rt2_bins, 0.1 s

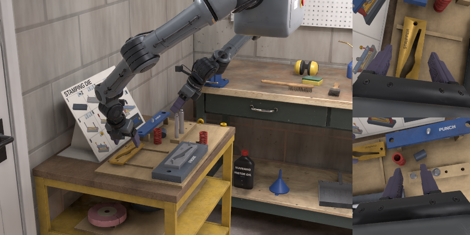R 387 -124 999, 58 1 -82, 3 -100 0, 38. L 507 77 909, 1 -56 -83, -100 -3 0, 76. Base. Camera -415 1792 1710, 36 -87 -34, -92 -38 -1

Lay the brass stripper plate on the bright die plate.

0 128 128 128 128 128 128 153 128 128 124 128 127 128 49 128 128 128
